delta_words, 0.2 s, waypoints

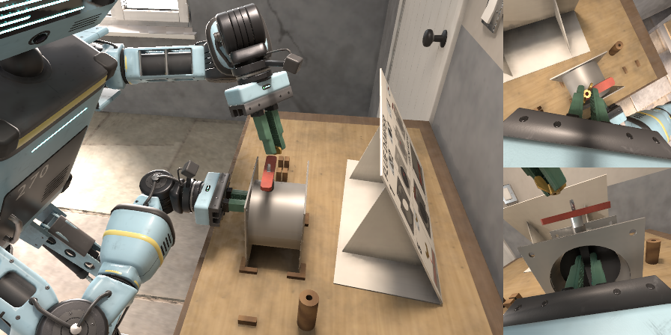R 15 519 595, 99 1 -15, -15 0 -99, 13. L 38 396 613, 28 90 -33, -75 -1 -66, 13. Base. Camera 637, -1 59 81, 100 1 0

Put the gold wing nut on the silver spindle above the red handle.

R right 0 tipaway 0 close 13 L left 10 down 5 near 18 tipaway 0 close 13 B500500500
